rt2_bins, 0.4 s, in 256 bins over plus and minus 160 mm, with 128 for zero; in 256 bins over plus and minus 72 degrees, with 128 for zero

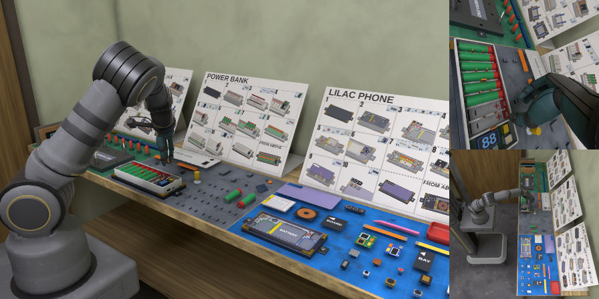R 490 142 73, -14 -10 -99, 83 54 -17, 28, tips 13 19 104, 17 60 105, 3 60 105. Base. Camera -183 -594 494, 74 57 -37, 60 -80 -2

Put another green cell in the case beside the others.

0 141 46 129 132 122 175 157 128 128 128 128 128 128 128 128 128 128 128 128
